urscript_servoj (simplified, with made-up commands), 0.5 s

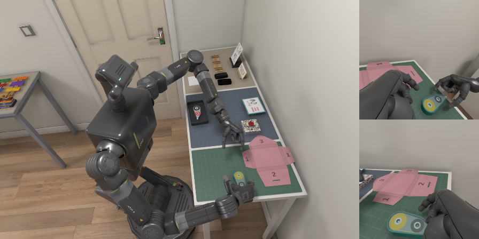R joints 35 17 -29 84 65 -62 16, 525 -15 40, -24 65 -72, 93 36 2, 40, tips 15 9 124, 15 85 125, 6 43 73, -10 41 63, -22 40 57. L joints 89 65 -111 119 23 -14 126, 460 126 125, 4 -81 -58, -100 -5 0, 46, tips 15 -5 125, 15 -88 125, 6 -43 74, -10 -40 66, -21 -39 60. Torso joints 311. Base. Camera 500 -544 1056, -28 62 -73, 95 29 -11
right: servoj([0.6174, 0.3042, -0.4988, 1.4684, 1.1299, -1.0799, 0.2869])
right: rq_move(150)
right: set_thumb([0.015, 0.009, 0.124])
right: set_index([0.015, 0.085, 0.125])
right: set_middle([0.006, 0.043, 0.073])
right: set_ring([-0.010, 0.041, 0.063])
right: set_little([-0.022, 0.040, 0.057])
left: servoj([1.5449, 1.1275, -1.9393, 2.0708, 0.3935, -0.2398, 2.1953])
left: rq_move(134)
left: set_thumb([0.015, -0.005, 0.125])
left: set_index([0.015, -0.088, 0.125])
left: set_middle([0.006, -0.043, 0.074])
left: set_ring([-0.010, -0.040, 0.066])
left: set_little([-0.021, -0.039, 0.060])
set_torso([0.311])
set_base([0.000, 0.000, 0.0000])

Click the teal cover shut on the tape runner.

right: servoj([0.5939, 0.4645, -0.3264, 1.5701, 1.3961, -1.2268, 0.2860])
right: set_thumb([0.015, 0.010, 0.124])
right: set_middle([0.006, 0.044, 0.074])
right: set_ring([-0.010, 0.040, 0.065])
right: set_little([-0.021, 0.040, 0.058])
left: servoj([1.5627, 1.1455, -1.9607, 2.0610, 0.4101, -0.1860, 2.1768])
left: rq_move(135)
left: set_middle([0.006, -0.043, 0.073])
left: set_little([-0.021, -0.039, 0.059])
